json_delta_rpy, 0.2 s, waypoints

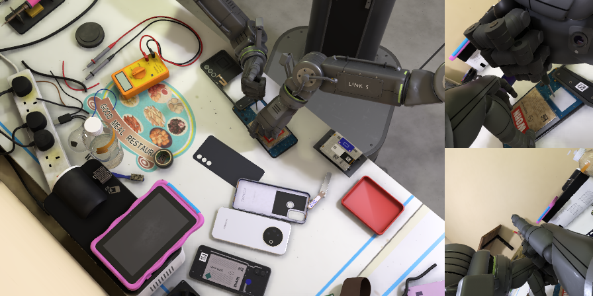R 401 -86 132, 40 88 23, 88 -45 18, 0, tips 59 78 67, 20 36 49, 5 35 43, -10 34 39, -24 31 41. L 435 -84 20, 0 0 -100, -83 56 0, 40, tips 13 -3 98, 13 -75 98, 5 -37 62, -8 -33 56, -18 -33 50. Base. Camera 1045 67 1380, -36 -16 -92, -34 94 -3

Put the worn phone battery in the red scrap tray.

{"right": {"position": {"x": 0.0, "y": 0.0, "z": -0.8}, "rotation": {"roll": 0.2, "pitch": 0.1, "yaw": 0.0}, "thumb": {"thumb_x": -4.7, "thumb_y": 2.9, "thumb_z": -0.1}, "index": {"index_x": 0.1, "index_y": 2.3, "index_z": -2.5}, "middle": {"middle_x": -0.2, "middle_y": 3.0, "middle_z": 0.7}, "ring": {"ring_x": -0.5, "ring_y": 2.0, "ring_z": -0.7}, "little": {"little_x": -0.2, "little_y": 1.0, "little_z": -1.2}}, "left": {"position": {"x": -0.1, "y": 0.4, "z": -1.6}, "rotation": {"roll": 0.0, "pitch": 0.1, "yaw": 0.0}, "grip": 0.51, "thumb": {"thumb_x": 0.0, "thumb_y": 0.6, "thumb_z": 0.7}, "index": {"index_x": 0.1, "index_y": 0.0, "index_z": 0.5}, "middle": {"middle_x": 0.0, "middle_y": 0.0, "middle_z": 0.4}, "ring": {"ring_x": -0.1, "ring_y": 0.1, "ring_z": -0.1}, "little": {"little_x": 0.2, "little_y": 0.0, "little_z": 0.1}}, "base": {"forward": 0.0, "left": -0.2, "turn_left": 0.0}}
